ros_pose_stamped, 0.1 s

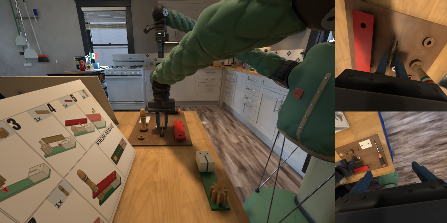R 803 -256 334, 0 0 -100, 0 -100 0, 110. L 775 59 38, 0 0 -100, 100 5 0, 22. Camera 714 663 327, 6 -94 -34, -100 -6 -1
right_pose: {position: {x: 0.8030, y: -0.2562, z: 0.3342}, orientation: {x: 1.000, y: 0.000, z: -0.001, w: 0.000}}
right_gripper: {position: 0.1100}
left_pose: {position: {x: 0.7748, y: 0.0588, z: 0.0377}, orientation: {x: -0.689, y: -0.724, z: 0.000, w: 0.001}}
left_gripper: {position: 0.0219}

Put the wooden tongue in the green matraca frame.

right_pose: {position: {x: 0.8024, y: -0.2564, z: 0.3345}, orientation: {x: 1.000, y: 0.000, z: -0.001, w: 0.001}}
left_pose: {position: {x: 0.7741, y: 0.0587, z: 0.0343}, orientation: {x: -0.690, y: -0.724, z: -0.001, w: 0.001}}
